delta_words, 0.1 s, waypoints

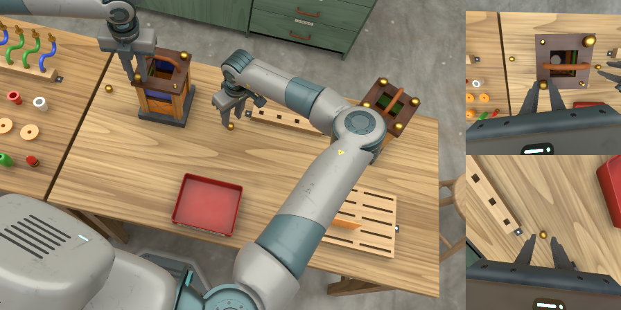R 71 994 559, 0 100 0, -78 0 -63, 40. L -198 842 598, 0 100 0, 100 0 -6, 24. Base. Camera 1053, 7 91 40, 100 -8 0

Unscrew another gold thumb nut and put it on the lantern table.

R right 0 tipaway 0 L left 1 down 3 ccw 27 close 24 B500500500
